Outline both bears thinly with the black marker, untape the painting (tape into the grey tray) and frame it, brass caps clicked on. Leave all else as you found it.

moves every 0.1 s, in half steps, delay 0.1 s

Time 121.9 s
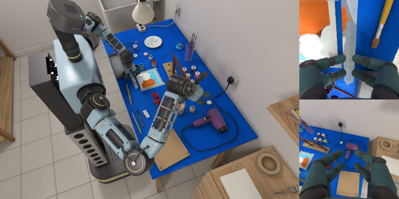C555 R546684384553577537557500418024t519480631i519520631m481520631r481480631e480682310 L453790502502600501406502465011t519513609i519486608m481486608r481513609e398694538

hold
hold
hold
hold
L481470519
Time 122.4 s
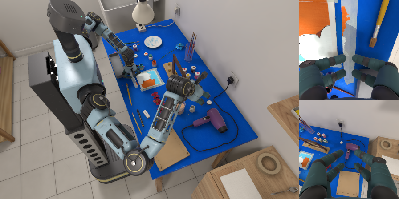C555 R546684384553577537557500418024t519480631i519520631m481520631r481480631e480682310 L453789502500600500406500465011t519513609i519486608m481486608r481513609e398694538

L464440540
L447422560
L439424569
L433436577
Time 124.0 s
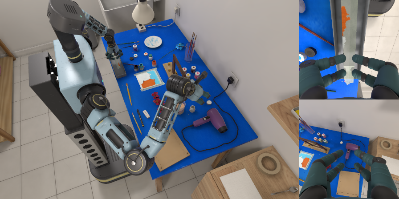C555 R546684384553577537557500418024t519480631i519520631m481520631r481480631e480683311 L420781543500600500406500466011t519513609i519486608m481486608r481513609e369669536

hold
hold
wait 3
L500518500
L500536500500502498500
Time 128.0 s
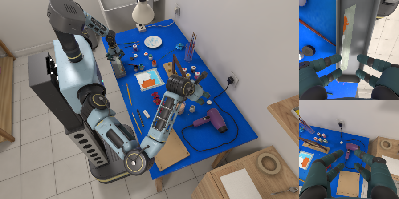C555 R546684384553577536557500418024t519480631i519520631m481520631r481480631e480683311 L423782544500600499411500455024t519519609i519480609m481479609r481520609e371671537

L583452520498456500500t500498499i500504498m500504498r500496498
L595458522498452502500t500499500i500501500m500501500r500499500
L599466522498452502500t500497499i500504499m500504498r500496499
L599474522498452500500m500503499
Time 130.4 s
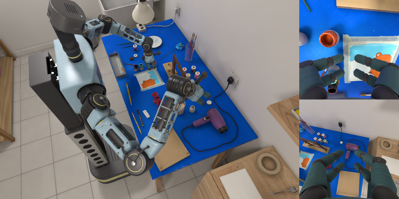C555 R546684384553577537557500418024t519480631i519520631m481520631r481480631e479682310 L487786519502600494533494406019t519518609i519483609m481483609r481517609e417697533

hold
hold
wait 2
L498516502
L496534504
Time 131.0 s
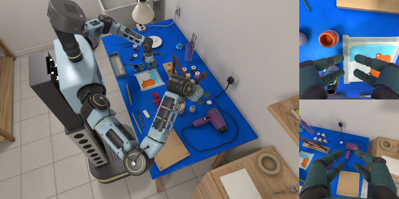C555 R546684384553577537557500418024t519480631i519520631m481520631r481480631e479682310 L487786520502600494533494406019t519518609i519483609m481483609r481517609e417697533

L496548504502502500500
L496552504
L498546502
L496538502
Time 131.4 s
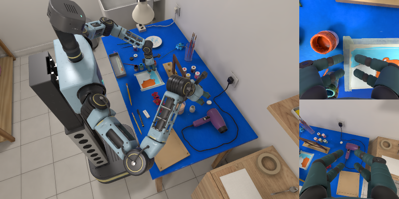C555 R546684384553577537557500418024t519480631i519520631m481520631r481480631e480682310 L486794520502600495533495406019t519518609i519483609m481483609r481517609e419701530

L496522500
hold
L496506500
hold
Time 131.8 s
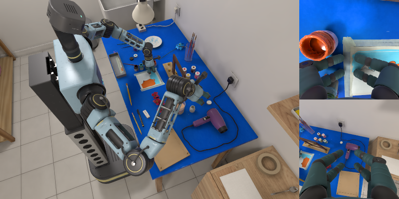C555 R546684384553577537557500418024t519480631i519520631m481520631r481480631e479682310 L486797520502600495533495406019t519517608i519483609m481483608r481517608e420702530

hold
hold
Lt500500501m500499501
Lr500501502
L496508500
hold
Li500499501
hold
Lt500501502
Lm500499502r500502503
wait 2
L496508504
Lr500503503
L494510508t500502502
L493510512t500502501
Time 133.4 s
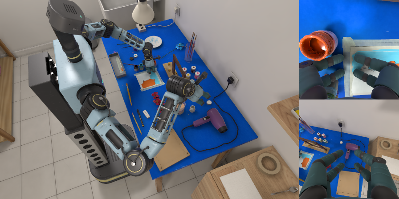C555 R546684384553577537557500418024t519480631i519520631m481520631r481480631e480682310 L486797520503600495533494406019t519517609i519482609m481483609r481517609e420702530

L491510514
L491510516r500502502
L491510518
L491510518t500500501
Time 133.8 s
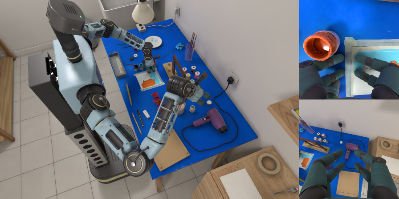C555 R546684383553577537557500418024t519480631i519520631m481520631r481480631e480682310 L486797522502600495533494406021t519519610i519482609m481483609r481520609e419702530

L489510518t500499501r500499502
L489510518
L489510518t500498500
L489510516r500498502
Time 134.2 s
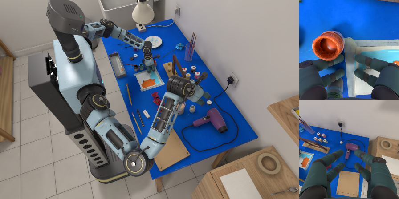C555 R546684383553577537557500418024t519480631i519520631m481520631r481480631e480682310 L485797524503600495533494406020t519518610i519482610m481483609r481519610e419702530

L491510514
Li500500499m500498501r500498501
Li500499500
hold
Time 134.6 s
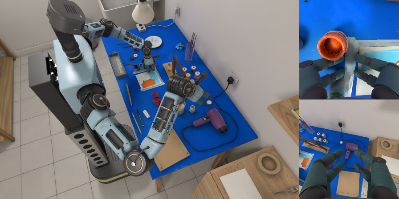C555 R546684383553577537557500418024t519480631i519520631m481520631r481480631e480682310 L485797525502600495533494406019t519517609i519483609m481484609r481518610e418701530

Lr500499500
Lm500497502
Li500500501m500496502
hold
L494506504502500502500t500495500i500504501m500503501r500499499
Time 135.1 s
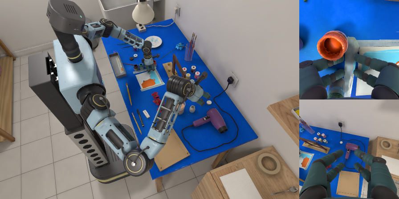C555 R546684383553577537557500418024t519480631i519520631m481520631r481480631e480682310 L485797525502600495533495406019t519517609i519483609m481483608r481517610e418701530

L496504502i500505500m500504501
Lt500499499i500501499m500501499r500497498
L496504502t500497498i500502498m500503498r500494497
L496504498498498500500r500495498
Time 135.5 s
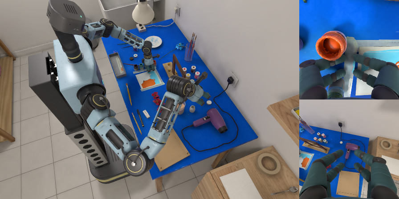C555 R546684384553577537557500418024t519480631i519520631m481520631r481480631e480682310 L485797525502600496532495406014t519516609i519486608m481485609r481516609e419702530

L498502496496498500500i500502499
L498500494490498498500
L498500496482500493500
L496498496474500491500
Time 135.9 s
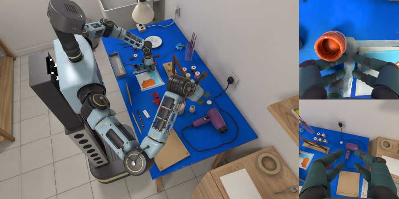C555 R546684384553577537557500418024t519480631i519520631m481520631r481480631e480682310 L485797524502600493533492406012t519515608i519487607m481485608r481513608e418702530

L496496498466500488500
L496496500461500486500r500497499
L498494502457498484500
L498494502465498486500
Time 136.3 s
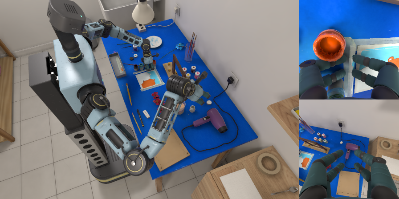C555 R546684384553577537557500418024t519480631i519520631m481520631r481480631e479682310 L485796523508596474532473409011t519514608i519487607m481485608r481513608e415703531

L500492500480500491500
L500492498500500498500
L500490494512500503500i500501500m500503499
L500488492522500507500
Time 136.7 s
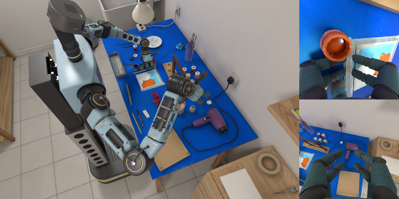C555 R546684384553577537557500418024t519480631i519520631m481520631r481480631e480682310 L485795523512593465531463412010t519513608i519487607m481486608r481512608e414704531

L500486492528500509500t500499500m500502500
L500484494532500511500i500501500r500499500
L500484496530500509500t500500502i500499502m500499502r500502502
Lm500499502
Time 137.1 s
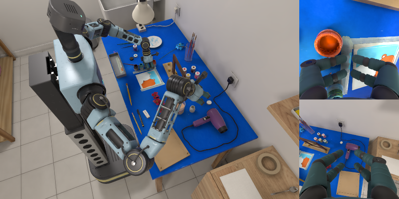C555 R546684384553577537557500418024t519480631i519520631m481520631r481480631e480682310 L485793523507598480532478408008t519513608i519488607m481489607r481510608e415701532

Lt500500501
hold
hold
L498494500508500502500
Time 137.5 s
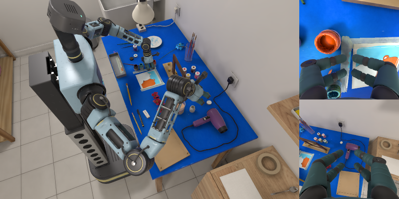C555 R546684384553577537557500418024t519480631i519520631m481520631r481480631e480682310 L485792523505599486532485407009t519513609i519487609m481487609r481512609e415700532

L498488500516500505500
L498482498524500509500
L500482498524500509500
L500488498518498507500
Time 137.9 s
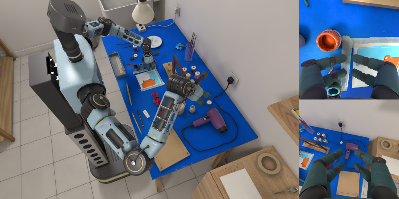C555 R546684384553577536557500418024t519480631i519520631m481520631r481480631e480682310 L485791523502600494533494406009t519513609i519487609m481487609r481512609e417699532

L500492500
hold
hold
hold
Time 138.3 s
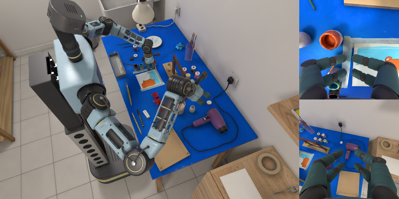C555 R546684384553577537557500418024t519480631i519520631m481520631r481480631e480682310 L485790523500600500534500406009t519513609i519487609m481487609r481512609e418699532

L496510504500506500500t500505500i500495500m500495500r500506500
L494522508498512500500
L492532510498514500500i500495500m500495500
L492534508498512498500
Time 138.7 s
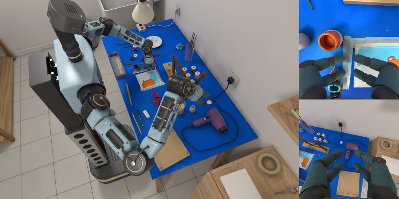C555 R546684384553577537557500418024t519480631i519520631m481520631r481480631e479682310 L485792524500600499529499404018t519517609i519483609m481483609r481518609e418700531

L494530506498508498500
L496526502
L498518500
hold
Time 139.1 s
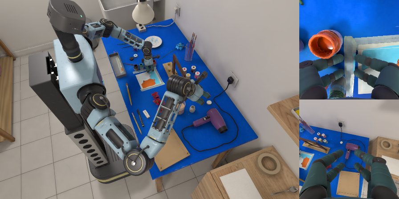C555 R546684384553577537557500418024t519480631i519520631m481520631r481480631e480682310 L484797524501600498526498403020t519517609i519482609m481482609r481518609e418702530

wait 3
Lt500501501
hold
hold
Lt500502501i500500501
hold
Lm500500501
hold
hold
Lt500499500i500502500m500502500r500498499
Lt500497498i500506497m500505497r500494497
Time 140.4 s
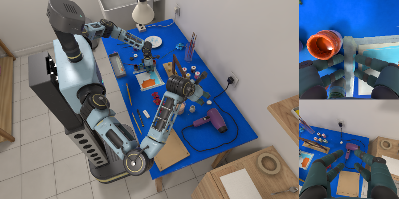C555 R546684384553577537557500418024t519480631i519520631m481520631r481480631e480682310 L484797525501600499526498403019t519518609i519482609m481483609r481518609e419702530

Lt500494497i500509495m500509495r500490495
Lt500494497i500509495m500509495r500491495
Lm500507497
Lt500496499
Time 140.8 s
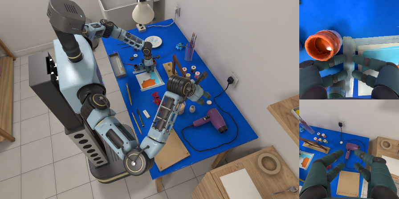C555 R546684384553577537557500418024t519480631i519520631m481520631r481480631e480682310 L484797524501600498526498403013t519514607i519485607m481491604r481513607e419702530

Lr500494497
Lm500500501
Li500508496m500499501
L498502500500498500500t500499499i500506497m500498502r500496498
L500502500500494500500i500505498m500497502r500498499
L500502498500492500500t500500501i500504498m500496502
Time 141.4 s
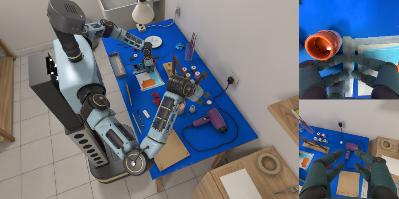C555 R546684384553577537557500418024t519480631i519520631m481520631r481480631e480682310 L484797524501600499527498404012t519513607i519485608m481491605r481513607e419702530

L500502496500492500500i500503499r500499500
L502502496500492500500
L502502496500490500500i500504498
L502502496500490502500
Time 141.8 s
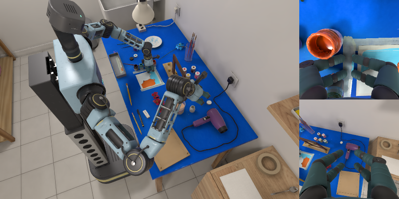C555 R546684384553577537557500418024t519480631i519520631m481520631r481480631e480682310 L485797524501600499532499405013t519513607i519484608m481488606r481512607e419702530

L502502496500492502500i500504499
hold
L500502496t500501500
Li500503499m500499501r500501500
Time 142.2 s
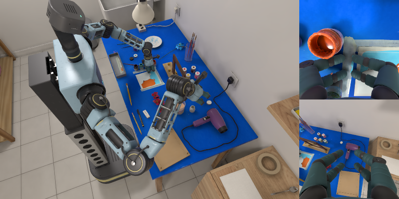C555 R546684384553577537557500418024t519480631i519520631m481520631r481480631e480682310 L485797524501600499535499406013t519513607i519484608m481488607r481512607e419703530

hold
Li500504498m500501500r500499500
L500502496t500498499i500506497m500503498r500497498
Li500508496m500504497r500496497
Lt500497499m500503498r500497498
L500498498498504500500t500499500i500505498m500499500r500499499
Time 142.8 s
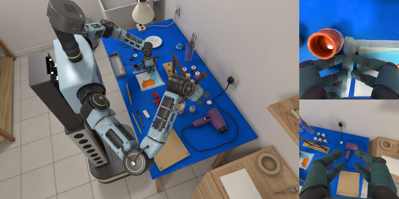C555 R546684384553577537557500418024t519480631i519520631m481520631r481480631e480682310 L485797524501600499535499406013t519514607i519484608m481491605r481511607e419703529

L498494500498510500500t500502501i500501500m500494503r500504501
L496494502500516500500t500505502i500498501m500491504r500507502
L496494502500518500500t500505502i500497501r500507502
L496496502i500497501m500495502
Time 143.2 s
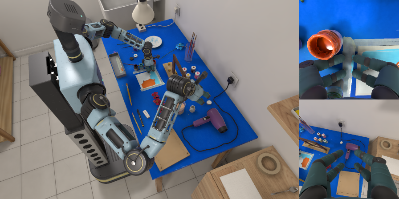C555 R546684384553577536557500418024t519480631i519520631m481520631r481480631e480682310 L485797524501600499528498404018t519517609i519483609m481484608r481516608e419702530

L496500502
L498502502
L498504500
hold
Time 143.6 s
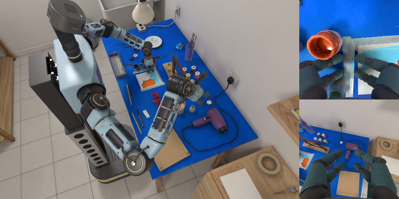C555 R546684384553577537557500418024t519480631i519520631m481520631r481480631e479682310 L484797524501600498526498403021t519518609i519481609m481482609r481519609e418702530

hold
Lt500495500i500505500m500505500r500495500
hold
L498502500i500505500m500505500
Lt500499500i500501500m500501500r500499500
Lt500499499i500503498m500503498r500498498
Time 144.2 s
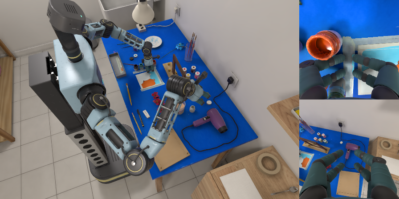C555 R546684384553577537557500418024t519480631i519520631m481520631r481480631e480682310 L484797524501600498526498403013t519514608i519485609m481486609r481514608e418702530

hold
Lt500498499i500504498m500504498r500497499
hold
L498500500496500500500
L498500502486500495500
L496500502476500493500
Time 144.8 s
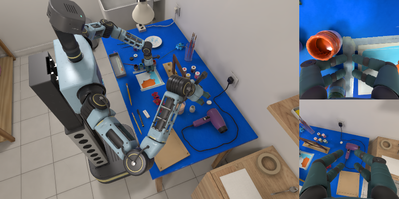C555 R546684384553577537557500418024t519480631i519520631m481520631r481480631e480682310 L484797524501600496526496403009t519513608i519488607m481485609r481514608e418702530

L496498504466500490500
L496498504460500490500
L498496504458500488500
L498496504462500488500
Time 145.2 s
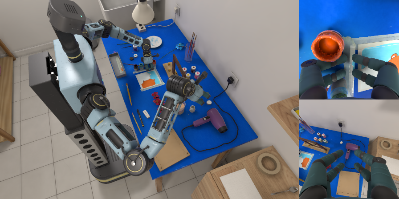C555 R546684384553577537557500418024t519480631i519520631m481520631r481480631e479682310 L484796524506597476525476406009t519514609i519489607m481486608r481514609e416704530

L498496504466500490500
L498496502476500493500
hold
L498498500494500498500
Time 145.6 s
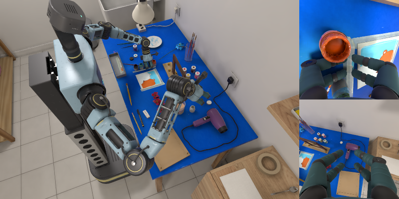C555 R546684384553577537557500418024t519480631i519520631m481520631r481480631e480682310 L484796524510592462523461411007t519512608i519489607m481489607r481512608e415705529

hold
hold
hold
Lt500499500i500501500m500501500r500498499
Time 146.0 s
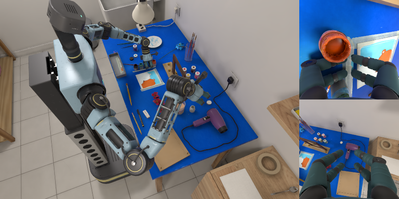C555 R546684384553577537557500418024t519480631i519520631m481520631r481480631e480682310 L484796524510591461523460412007t519512608i519489607m481489607r481512608e415706529

hold
Lt500501501i500499501m500498501r500501500
L498498504504498500500t500506501i500494501m500494501r500506501
L498498504508498502500t500508502i500491502m500491502r500508502
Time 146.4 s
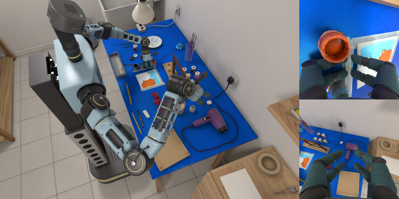C555 R546684384553577537557500418024t519480631i519520631m481520631r481480631e480682310 L484796525510592461524460411009t519513608i519488608m481488608r481513608e415705529

L498498502514500503500t500507501i500491502m500492502r500507501
L498500500524500507500i500494501m500494501
L498502498532500509500m500494502
L498502498538500510500m500497501
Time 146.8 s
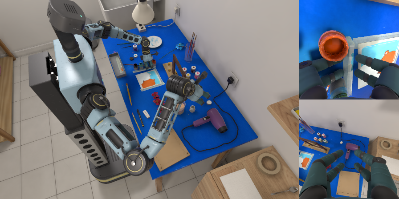C555 R546684384553577537557500418024t519480631i519520631m481520631r481480631e480682310 L484796525507596472525471408023t519520609i519481608m481481609r481519609e415704530

L498502498540500510500i500498501e518484503
L498502496540500510500
L500502498536500510500
L500502498526500507500i500501500
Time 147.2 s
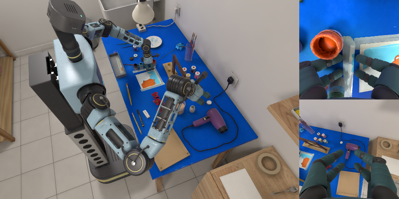C555 R546684384553577537557500418024t519480631i519520631m481520631r481480631e479682310 L484796525502600494526494404024t519520609i519479609m481479609r481520609e418702531

Lm500501500
hold
hold
hold
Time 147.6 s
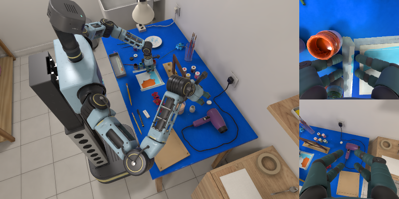C555 R546684384553577537557500418024t519480631i519520631m481520631r481480631e479682310 L484797525500600500526500403023t519520609i519480609m481480609r481520609e419702530

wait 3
L498500502
L498500504500502498500
L498504504
L498506502
Lm500499500
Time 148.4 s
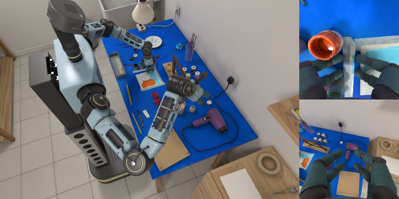C555 R546684384553577537557500418024t519480631i519520631m481520631r481480631e479682310 L484797526500600500525500403023t519520609i519481609m481481609r481520609e419702530

Li500499500
hold
hold
Lt500495501i500504501m500504501r500496501
hold
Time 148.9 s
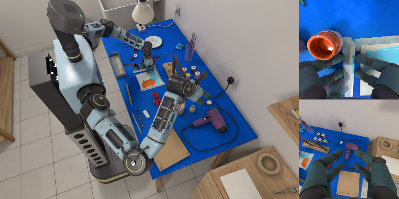C555 R546684384553577537557500418024t519480631i519520631m481520631r481480631e480682310 L484797526501600500525500403022t519519609i519481609m481481608r481519609e419702530

L498506502t500495500i500505500r500496500
Lt500501500i500505500m500505500r500495500
Lt500499499i500501499m500501499r500499499
Lt500498499i500501499m500502499r500498499
hold
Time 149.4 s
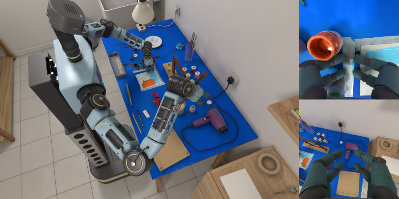C555 R546684384553577537557500418024t519480631i519520631m481520631r481480631e479682310 L484797526500600500525500403014t519515608i519485608m481485608r481515608e419702530

Li500502499r500497499
L496506502
hold
L496506500
L498506498
L498506496
L498506494
L498506494
hold
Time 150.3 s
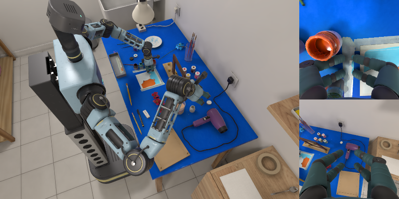C555 R546684384553577537557500418024t519480631i519520631m481520631r481480631e480682310 L484797525500600500525500403014t519514608i519484608m481485608r481514608e419702530

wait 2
L498504498490500498500
L498504498480500495500
L498502498472500493500t500499500r500499500
L498500498468500491500m500502499
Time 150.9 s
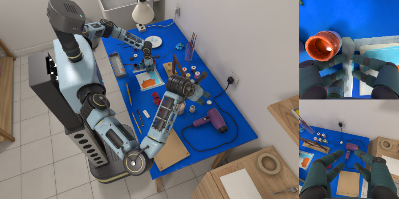C555 R546684384553577537557500418024t519480631i519520631m481520631r481480631e479682310 L484797525502600494525494403013t519514608i519485608m481485607r481514608e418702530

L498500498466500490500t500499500m500502500r500499500
L498498498468500491500i500502500
L498498496472500493500t500498499m500502501r500498499
L498498494476500493500
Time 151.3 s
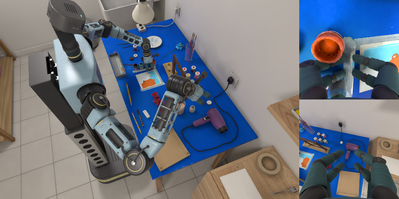C555 R546684384553577537557500418024t519480631i519520631m481520631r481480631e479682310 L484797525506597477525476406012t519514609i519487606m481487606r481514609e416703530

hold
Li500502500
L498500498
hold
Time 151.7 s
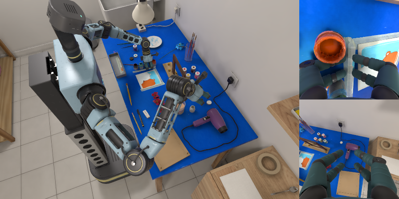C555 R546684384553577537557500418024t519480631i519520631m481520631r481480631e479682310 L484796525509595469524468408011t519514609i519486608m481486607r481514609e415704530

hold
L498500496496500498500
L500500494492500498500
L500498492
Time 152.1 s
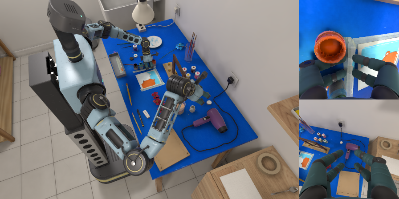C555 R546684384553577537557500418024t519480631i519520631m481520631r481480631e479682310 L484796524509594468524467409011t519514609i519486608m481486608r481514609e415704530

L500498490
L500496492
L498494494502500500500
L498490494508500502500
